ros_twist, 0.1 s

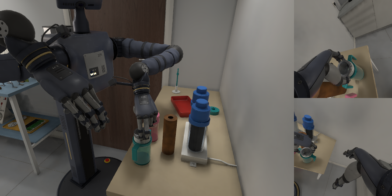R 429 -347 302, -1 17 -99, 99 10 0, 96, tips 15 -12 123, 21 106 124, 4 106 125, -13 107 122, -28 104 102. L 459 -134 135, 4 1 -100, -68 73 -2, 54, tips 15 -11 124, 24 -81 125, 6 -80 125, -10 -43 56, -22 -42 51. Base. Camera 749 -592 524, -46 78 -42, 86 51 1

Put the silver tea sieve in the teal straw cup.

right_twist: {linear: {x: 0.000, y: 0.000, z: 0.000}, angular: {x: 0.00, y: 0.00, z: 0.00}}
right_gripper: {position: 0.096}
right_thumb: {thumb_x: 0.000, thumb_y: 0.000, thumb_z: 0.000}
right_index: {index_x: 0.000, index_y: 0.000, index_z: 0.000}
right_middle: {middle_x: 0.000, middle_y: 0.000, middle_z: 0.000}
right_ring: {ring_x: 0.000, ring_y: 0.000, ring_z: 0.000}
right_little: {little_x: 0.000, little_y: 0.000, little_z: 0.000}
left_twist: {linear: {x: 0.000, y: 0.000, z: 0.000}, angular: {x: 0.00, y: 0.00, z: 0.00}}
left_gripper: {position: 0.058}
left_thumb: {thumb_x: -0.001, thumb_y: 0.022, thumb_z: 0.001}
left_index: {index_x: 0.000, index_y: -0.018, index_z: 0.000}
left_middle: {middle_x: -0.001, middle_y: -0.027, middle_z: -0.003}
left_ring: {ring_x: 0.001, ring_y: 0.011, ring_z: 0.014}
left_little: {little_x: -0.007, little_y: 0.002, little_z: 0.014}
cmd_vel: {linear: {x: 0.000, y: 0.000}, angular: {z: 0.00}}
